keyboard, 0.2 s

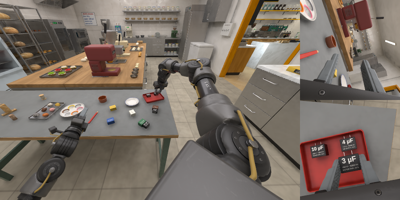R 72 474 786, -14 92 37, 93 0 36, 37. L -383 412 441, -12 0 99, 50 -87 6, 46. Camera 1391, 0 59 81, 100 0 0

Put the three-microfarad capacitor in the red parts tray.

R> d2 f18 s1 x37
